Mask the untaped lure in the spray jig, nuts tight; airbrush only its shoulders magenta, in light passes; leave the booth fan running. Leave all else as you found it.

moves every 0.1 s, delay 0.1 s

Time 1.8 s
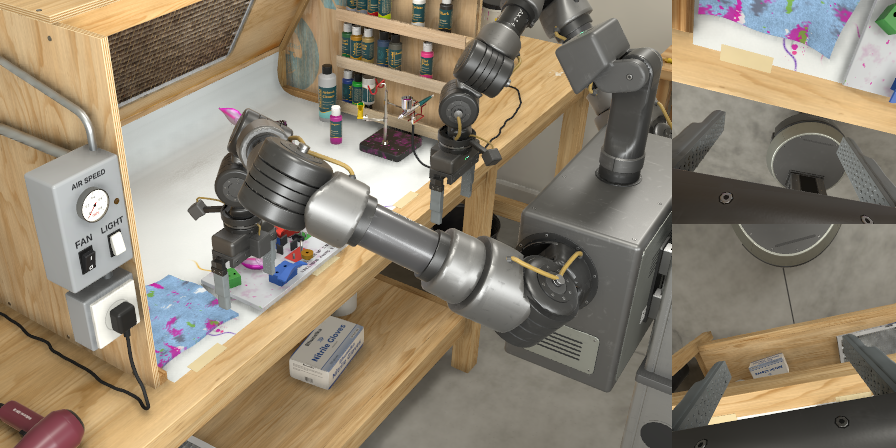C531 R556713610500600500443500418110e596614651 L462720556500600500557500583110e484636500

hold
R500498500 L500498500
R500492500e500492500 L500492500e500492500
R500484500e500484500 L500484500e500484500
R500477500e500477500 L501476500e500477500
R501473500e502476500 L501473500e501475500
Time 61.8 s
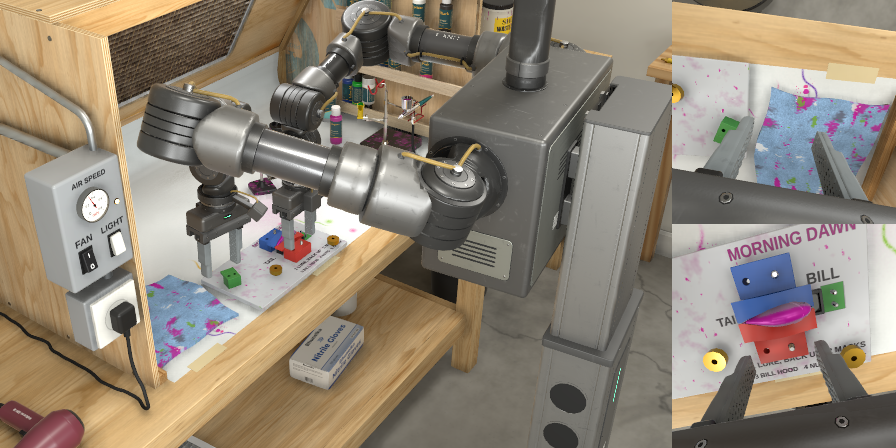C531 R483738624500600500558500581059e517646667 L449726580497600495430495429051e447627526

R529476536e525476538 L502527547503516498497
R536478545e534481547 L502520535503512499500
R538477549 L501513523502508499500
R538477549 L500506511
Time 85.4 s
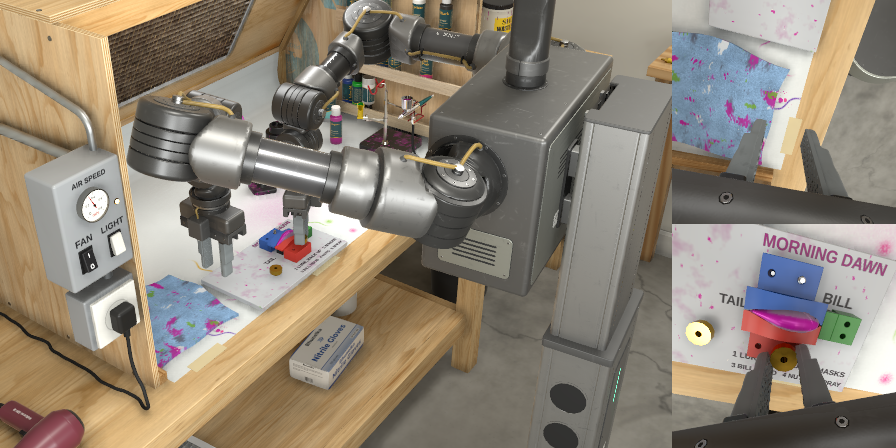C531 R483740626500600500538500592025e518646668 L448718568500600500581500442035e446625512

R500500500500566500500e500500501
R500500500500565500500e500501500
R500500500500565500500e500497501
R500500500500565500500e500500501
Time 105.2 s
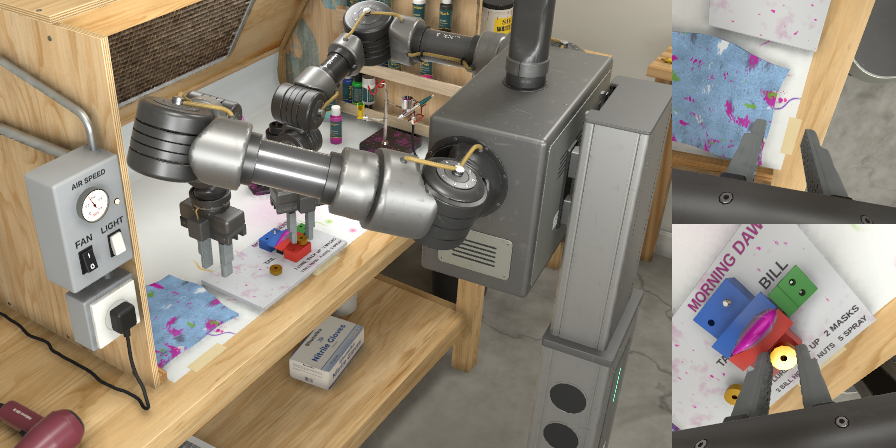C531 R483740626500600500599500516024e518646669 L448718568500600500581500442035e446625512

R500500501500565500500e500497500
R500500500500565500500
R500500500500565500500e500500500
R500501500500565500500e500502501
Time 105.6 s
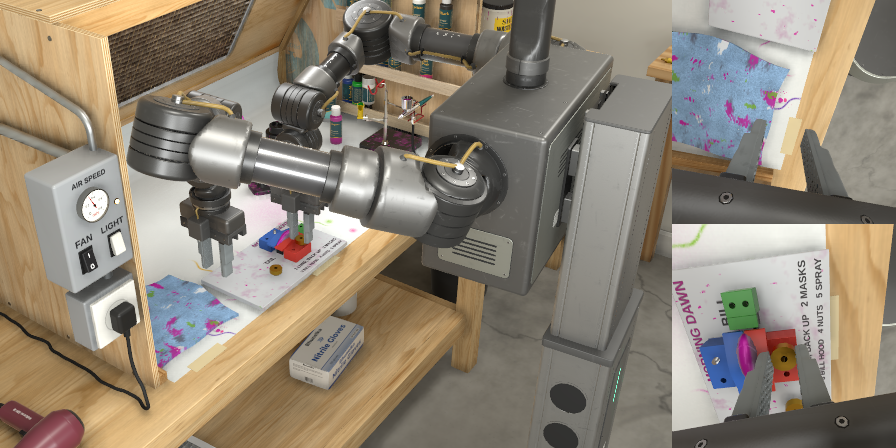C531 R483740626500600500581500442023e518646669 L448718568500600500581500442035e446625512

R500501500500562500500e500501501
R500501500500543500500
hold
hold
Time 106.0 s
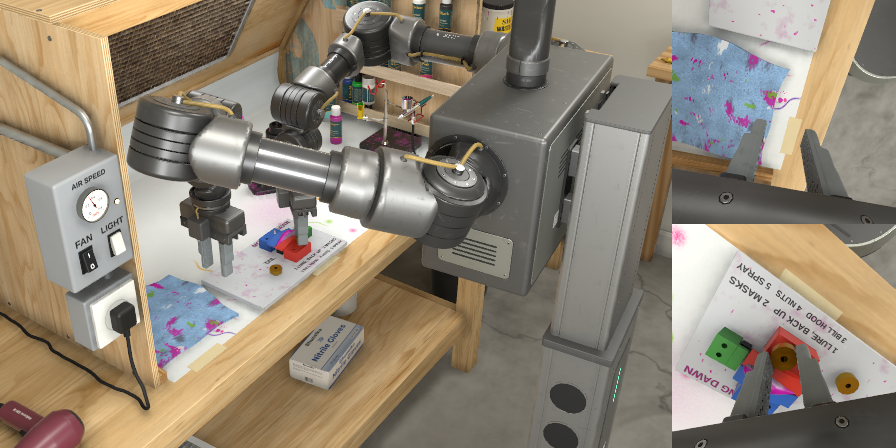C531 R483740626500600500518500402024e518647669 L448718568500600500581500442035e446625512

hold
R500500500500513500500
R500500500500523500500
R500500500500520500500
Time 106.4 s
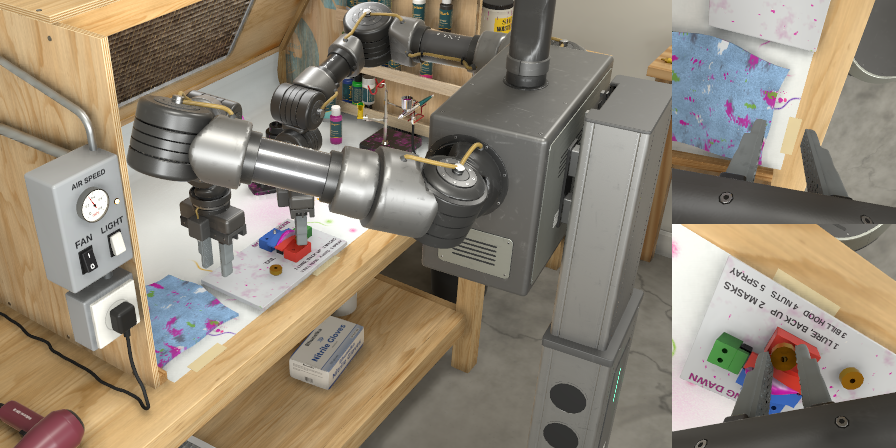C531 R483740626500600500509500400024e518647669 L448718568500600500581500442035e446625512

hold
hold
hold
R501500500500502500510
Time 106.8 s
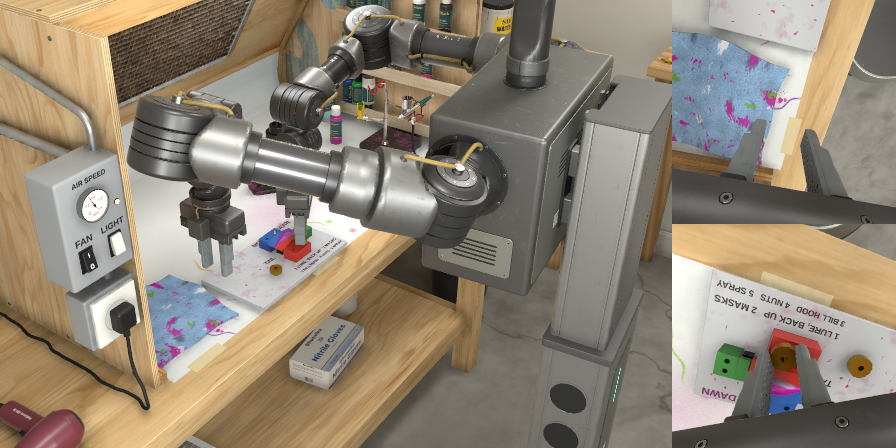C531 R483740626500600500493500400024e518649669 L448718568500600500581500442035e446625512

R501500500500502500507
hold
R500500500
hold
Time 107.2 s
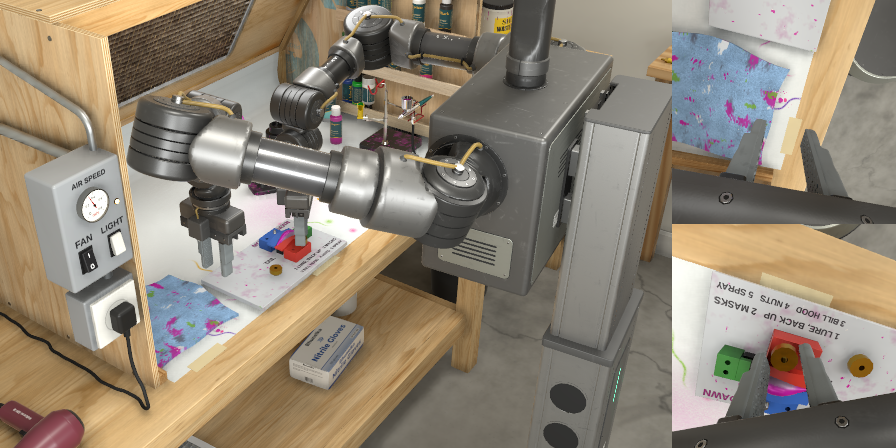C531 R483740626500600500491500400031e518649669 L448718568500600500581500442035e446625512

hold
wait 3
R499491498500498500500e499488498
R498484497500493500500e499478497
R496485494500479501500e497479491
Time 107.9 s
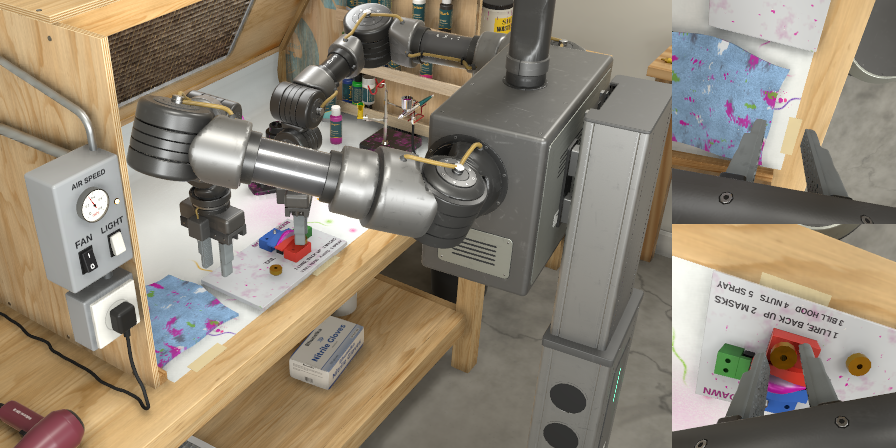C531 R483739625500600500493500400031e518648669 L448718568500600500581500442035e446625512

R496493492500464500503e496487490
R494499489500454500500e494489485
R492500489500449500505e493488481
R491500487500448500500
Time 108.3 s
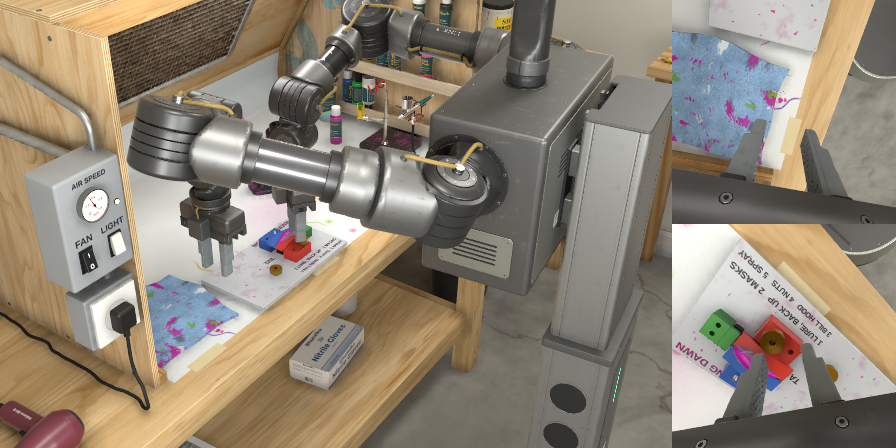C531 R481736622500600500542500409036e517641665 L448718568500600500581500442035e446625512

R492500486500448500500
R492501486500448500500
R492501488500447500503e494489478
R491500488500447500500e495487478
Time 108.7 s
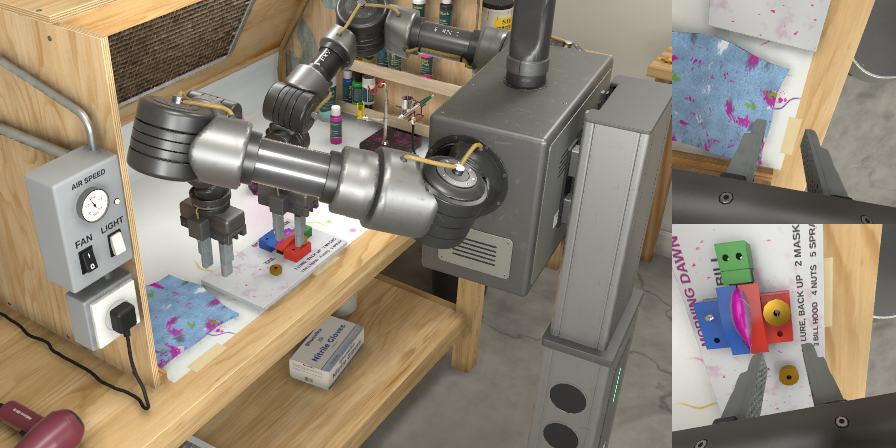C531 R477736617500600500592500461039e514637657 L448718568500600500581500442035e446625512

R492500487500448501500e496487479
R492501486500447501500e496495482
R492501487500448500503e496501485
R492501488500450500500e496506488
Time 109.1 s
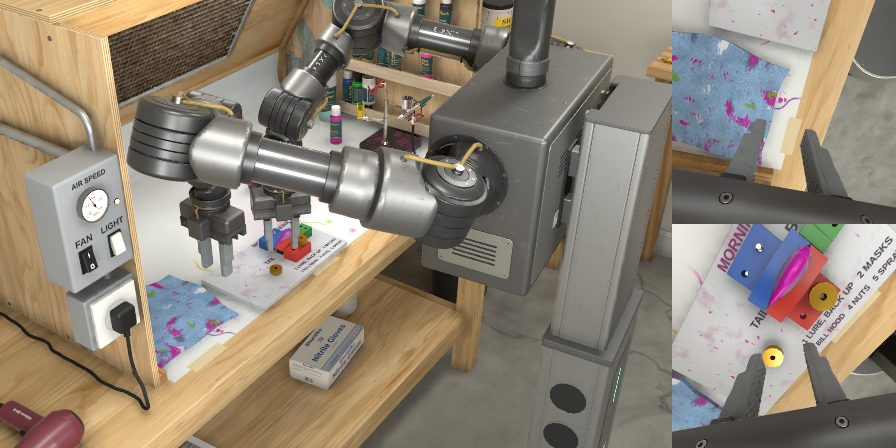C531 R474737612500600500595500532042e512633649 L448718568500600500581500442035e446625512

R493500489500455500500e497505490
R495501492500466500500e498503492
R497500494500477500500e498504494
R498500498500488500500
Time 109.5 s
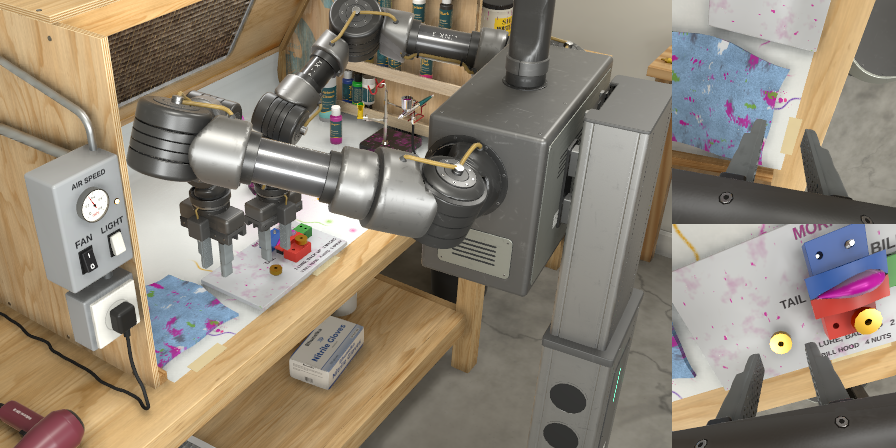C531 R471737608500600500564500577042e510635644 L448718568500600500581500442035e446625512

R500500499
hold
hold
R500511500
R501521500500501501500e498520503
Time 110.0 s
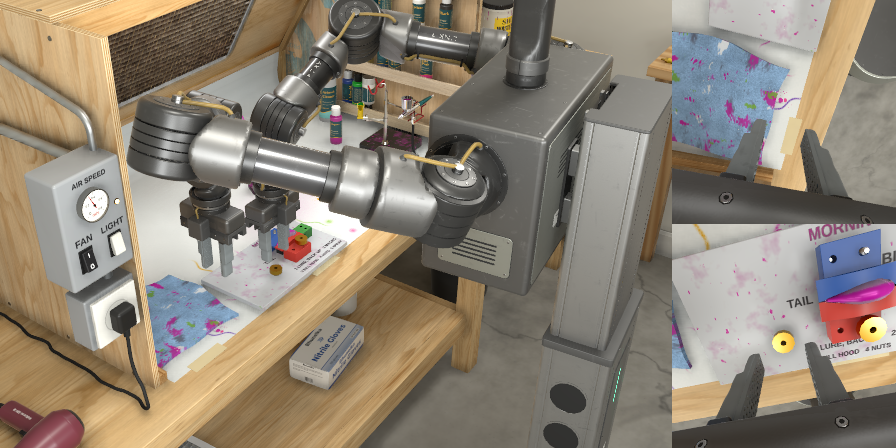C531 R471737607500600500558500581042e510636643 L448718568500600500581500442035e446625512

R501526500e498527504
R500520501e499521503
R500512501e499511500
Re499503501
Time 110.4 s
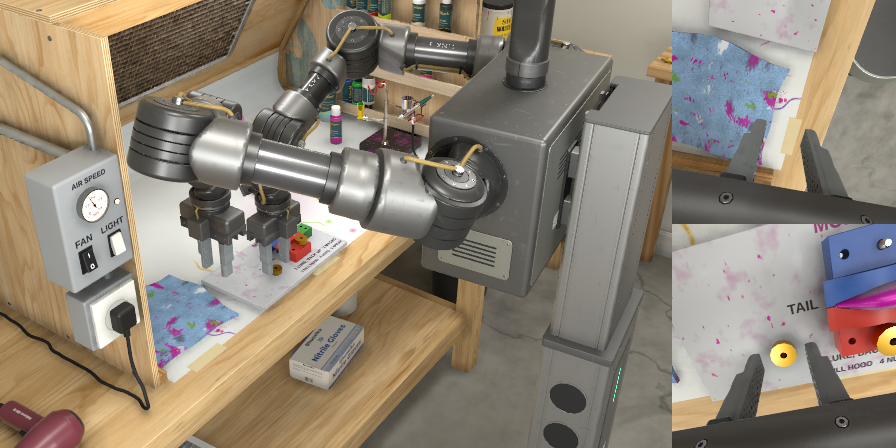C531 R471745607500600500559501581042e509644644 L448719568500600500581500442035e446625512

hold
hold
hold
R500499500500500500473
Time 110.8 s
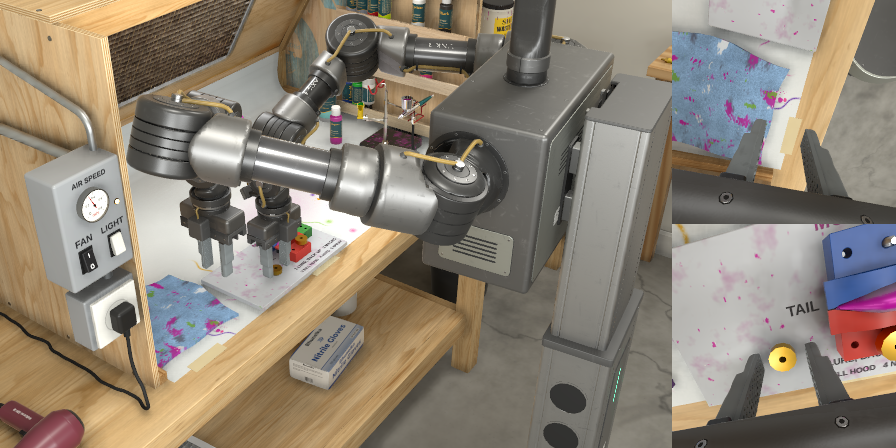C531 R471747607500600500559501581042e509645644 L448718568500600500581500442035e446625512

R500499500
hold
hold
hold
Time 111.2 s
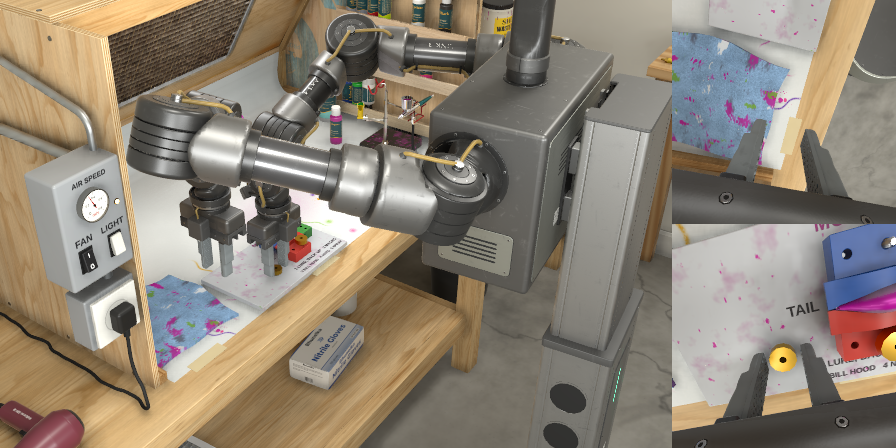C531 R471746607500600500559500581026e509645644 L448718568500600500581500442035e446625512

hold
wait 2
R500488500
R500477501
R500471503500498500500
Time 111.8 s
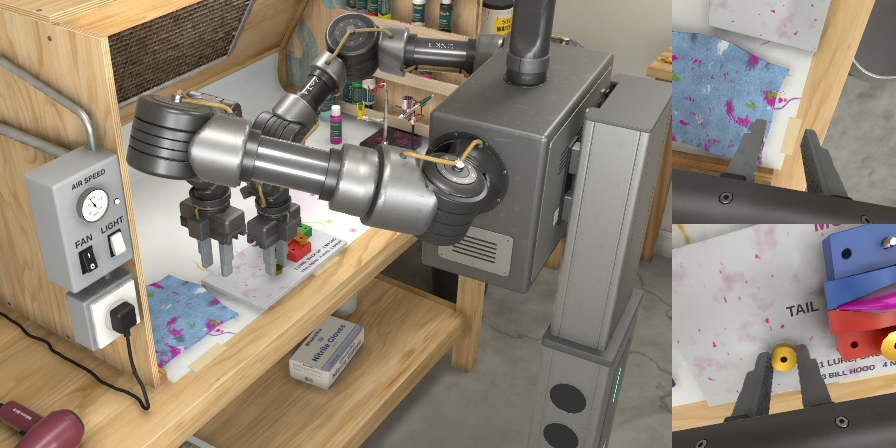C531 R471744607499600500559501581024e510642645 L448718568500600500581500442035e446625512

R500474505500494499500 L501500500
R500483508500480499500
R499490510500466500500
R499497514500456500500
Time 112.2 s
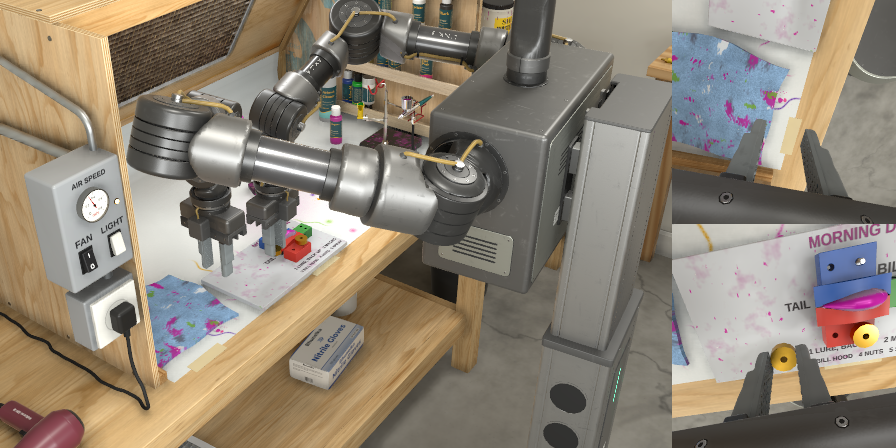C531 R471735609500600500549500587024e511636646 L448718568500600500581500442035e446625512

R499499515500453500500e503492507
R499500517500452500500e503497510
R499500517500452500500e503499511
R499500518500452500500e503498510
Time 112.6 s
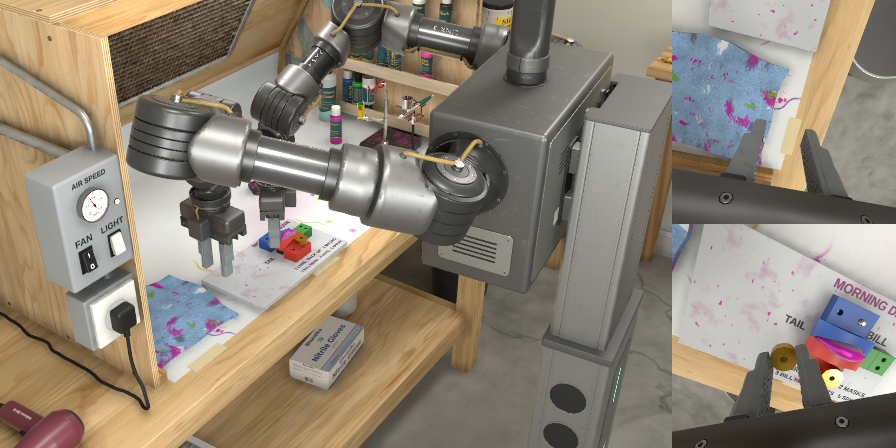C531 R470734615500600500489500599024e512632649 L448718568500600500581500442035e446625512

R498500517500452500500e503499510
R499501517500452500500e503500510
R499501517500452500500e503499509
R499500518500452500500e503497508
